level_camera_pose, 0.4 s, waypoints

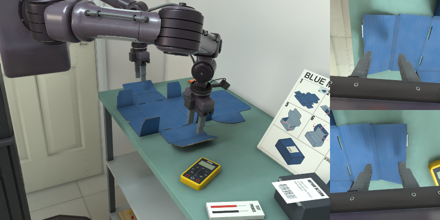R 121 545 940, -4 100 8, 45 9 -89, 50. L -88 545 1351, 4 100 -8, 45 -9 -89, 50. Base. Camera 1470, 2 46 89, 100 -4 0
R530636485496600508545509411050 L478636588504600492545491411050 B500500500

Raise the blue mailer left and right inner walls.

R533647479493599515545516412050 L475647594507599485545484412050
